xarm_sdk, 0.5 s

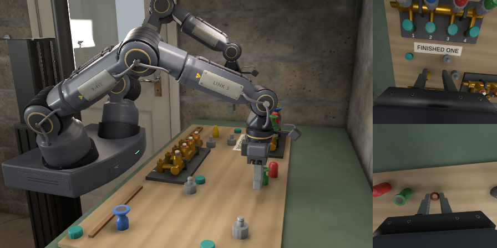R 624 -99 53, 0 0 -100, 1 -100 0, 23. L 461 343 144, 0 0 -100, 1 -100 0, 37. Base. Camera 715 -909 447, -32 91 -27, 94 33 -3
right.set_servo_cartesian([624.3, -99.3, 53.5, 179.9, -0.3, 0.5])
right.set_gripper_position(181)
left.set_servo_cartesian([461.3, 343.3, 144.3, -180.0, 0.0, 0.6])
left.set_gripper_position(286)
base.move(0.0, 0.0, 0.0)

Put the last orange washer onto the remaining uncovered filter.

right.set_servo_cartesian([512.5, -75.4, 99.4, 180.0, 0.0, 0.5])
right.set_gripper_position(152)
left.set_servo_cartesian([460.9, 343.3, 144.6, -180.0, -0.1, 0.6])
base.move(-0.2, 0.1, 0.0)
